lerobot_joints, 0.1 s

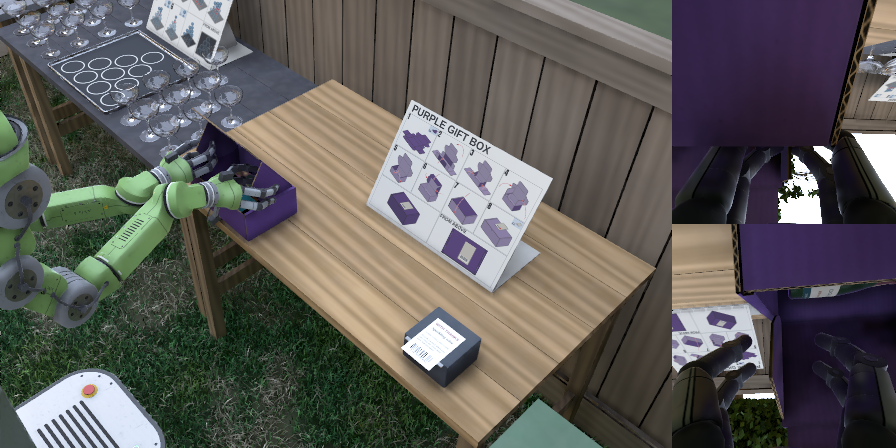R joints -11 -21 39 84 -11 -41 -54, 644 -140 919, 94 -3 -34, 5 100 4, 70, tips 19 -43 147, 18 42 147, -18 42 147, -18 -42 147. L joints -24 -9 20 77 -87 -32 16, 646 75 906, 100 6 0, -6 100 -5, 0, tips 18 9 145, 18 -3 144, -18 -5 145, -18 7 146. Torso joints 694. Base. Camera -127 -1215 2033, 50 53 -69, 72 -69 0
{"right_j1.pos": -11.3, "right_j2.pos": -20.9, "right_j3.pos": 39.3, "right_j4.pos": 84.1, "right_j5.pos": -11.4, "right_j6.pos": -40.9, "right_j7.pos": -54.0, "right_grip.pos": 55, "right_thumb_x.pos": 18.8, "right_thumb_y.pos": -43.2, "right_thumb_z.pos": 146.8, "right_index_x.pos": 18.4, "right_index_y.pos": 42.4, "right_index_z.pos": 147.0, "right_middle_x.pos": -18.4, "right_middle_y.pos": 42.4, "right_middle_z.pos": 146.7, "right_ring_x.pos": -18.4, "right_ring_y.pos": -42.4, "right_ring_z.pos": 146.5, "left_j1.pos": -23.8, "left_j2.pos": -9.0, "left_j3.pos": 19.6, "left_j4.pos": 77.1, "left_j5.pos": -86.6, "left_j6.pos": -31.9, "left_j7.pos": 16.0, "left_grip.pos": 0, "left_thumb_x.pos": 18.3, "left_thumb_y.pos": 9.1, "left_thumb_z.pos": 145.5, "left_index_x.pos": 18.4, "left_index_y.pos": -3.2, "left_index_z.pos": 143.8, "left_middle_x.pos": -18.4, "left_middle_y.pos": -5.0, "left_middle_z.pos": 145.2, "left_ring_x.pos": -18.4, "left_ring_y.pos": 7.4, "left_ring_z.pos": 145.5, "t1.pos": 693.8, "forward.pos": 0.0, "left.pos": 0.0, "turn_left.pos": 0.0}

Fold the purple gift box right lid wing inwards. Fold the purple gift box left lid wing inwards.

{"right_j1.pos": -11.8, "right_j2.pos": -23.0, "right_j3.pos": 40.0, "right_j4.pos": 86.2, "right_j5.pos": -11.6, "right_j6.pos": -41.9, "right_j7.pos": -53.4, "right_grip.pos": 55, "right_thumb_x.pos": 18.8, "right_thumb_y.pos": -42.8, "right_thumb_z.pos": 146.8, "right_index_x.pos": 18.4, "right_index_y.pos": 41.9, "right_index_z.pos": 146.7, "right_middle_x.pos": -18.4, "right_middle_y.pos": 42.2, "right_middle_z.pos": 147.3, "right_ring_x.pos": -18.4, "right_ring_y.pos": -42.4, "right_ring_z.pos": 146.9, "left_j1.pos": -23.9, "left_j2.pos": -8.7, "left_j3.pos": 19.3, "left_j4.pos": 76.9, "left_j5.pos": -87.2, "left_j6.pos": -32.0, "left_j7.pos": 16.4, "left_grip.pos": 0, "left_thumb_x.pos": 17.9, "left_thumb_y.pos": -12.0, "left_thumb_z.pos": 134.3, "left_index_x.pos": 18.4, "left_index_y.pos": 28.8, "left_index_z.pos": 120.8, "left_middle_x.pos": -18.4, "left_middle_y.pos": 25.8, "left_middle_z.pos": 123.9, "left_ring_x.pos": -18.4, "left_ring_y.pos": -27.6, "left_ring_z.pos": 121.5, "t1.pos": 693.8, "forward.pos": 0.0, "left.pos": 0.1, "turn_left.pos": 0.0}
